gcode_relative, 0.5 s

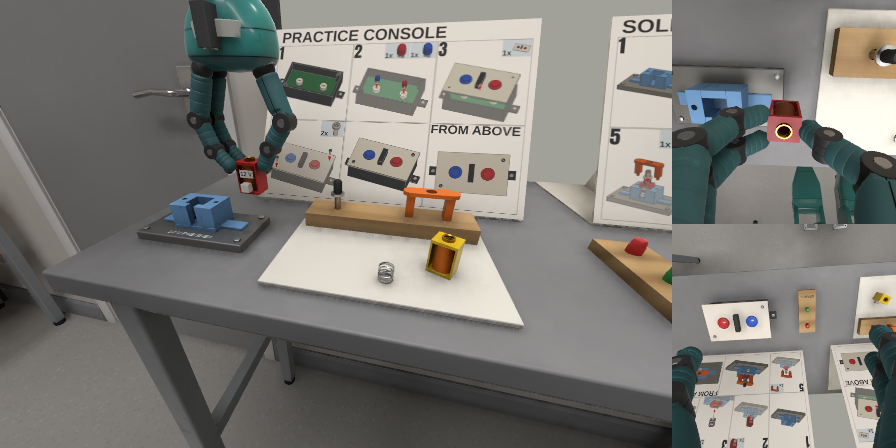R 402 -309 375, 0 0 -100, 0 100 0, 126, tips 0 -75 146, 12 74 147, -12 74 147. L 463 191 104, 0 2 -100, -1 -100 -2, 22, tips 0 20 145, 12 -19 146, -12 -19 146. Base. Head 14 28. Camera 196 22 178, 86 21 -47, 24 -97 0

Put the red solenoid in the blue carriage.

T2 G91 G1 X-4.3 Y68.4 Z-6.2 A0.6 B-0.5 C0.9 S6.7
